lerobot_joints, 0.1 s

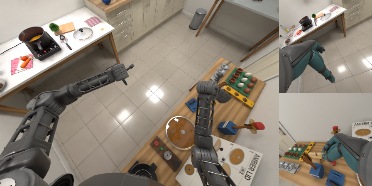R joints 16 13 -3 101 -43 -105 127, 541 -466 294, 57 -43 -70, -61 -79 -1, 1, tips 16 38 124, 24 55 125, 6 55 125, -10 43 56. L joints 54 40 -66 104 33 -104 113, 552 207 257, 3 -13 -99, -52 -85 10, 96, tips 15 12 123, 21 -106 124, 4 -106 125, -13 -107 122. Torso joints 493. Base. Camera 218 10 853, 39 6 -92, 16 -99 0
{"right_j1.pos": 16.4, "right_j2.pos": 13.3, "right_j3.pos": -3.2, "right_j4.pos": 101.3, "right_j5.pos": -43.1, "right_j6.pos": -104.8, "right_j7.pos": 127.3, "right_grip.pos": 1, "right_thumb_x.pos": 15.7, "right_thumb_y.pos": 38.3, "right_thumb_z.pos": 124.0, "right_index_x.pos": 23.7, "right_index_y.pos": 54.9, "right_index_z.pos": 125.1, "right_middle_x.pos": 5.8, "right_middle_y.pos": 54.6, "right_middle_z.pos": 124.9, "right_ring_x.pos": -10.1, "right_ring_y.pos": 42.5, "right_ring_z.pos": 56.1, "left_j1.pos": 54.4, "left_j2.pos": 39.5, "left_j3.pos": -66.4, "left_j4.pos": 103.8, "left_j5.pos": 32.5, "left_j6.pos": -103.5, "left_j7.pos": 112.7, "left_grip.pos": 100, "left_thumb_x.pos": 15.0, "left_thumb_y.pos": 12.0, "left_thumb_z.pos": 123.1, "left_index_x.pos": 21.1, "left_index_y.pos": -105.6, "left_index_z.pos": 124.2, "left_middle_x.pos": 4.0, "left_middle_y.pos": -106.2, "left_middle_z.pos": 125.3, "left_ring_x.pos": -12.6, "left_ring_y.pos": -106.9, "left_ring_z.pos": 121.5, "t1.pos": 492.5, "forward.pos": 0.0, "left.pos": 0.0, "turn_left.pos": 0.0}

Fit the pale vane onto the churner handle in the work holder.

{"right_j1.pos": 20.3, "right_j2.pos": 14.5, "right_j3.pos": -2.7, "right_j4.pos": 97.6, "right_j5.pos": -41.6, "right_j6.pos": -102.9, "right_j7.pos": 125.7, "right_grip.pos": 0, "right_thumb_x.pos": 17.2, "right_thumb_y.pos": 51.1, "right_thumb_z.pos": 119.4, "right_index_x.pos": 22.0, "right_index_y.pos": 48.1, "right_index_z.pos": 122.3, "right_middle_x.pos": 6.0, "right_middle_y.pos": 49.3, "right_middle_z.pos": 122.7, "right_ring_x.pos": -10.0, "right_ring_y.pos": 42.1, "right_ring_z.pos": 56.3, "left_j1.pos": 54.3, "left_j2.pos": 39.5, "left_j3.pos": -66.4, "left_j4.pos": 103.8, "left_j5.pos": 32.6, "left_j6.pos": -103.5, "left_j7.pos": 112.7, "left_grip.pos": 100, "left_thumb_x.pos": 15.0, "left_thumb_y.pos": 12.0, "left_thumb_z.pos": 123.1, "left_index_x.pos": 21.1, "left_index_y.pos": -105.6, "left_index_z.pos": 124.2, "left_middle_x.pos": 4.0, "left_middle_y.pos": -106.2, "left_middle_z.pos": 125.3, "left_ring_x.pos": -12.6, "left_ring_y.pos": -106.9, "left_ring_z.pos": 121.5, "t1.pos": 492.7, "forward.pos": 0.1, "left.pos": 0.0, "turn_left.pos": 0.0}
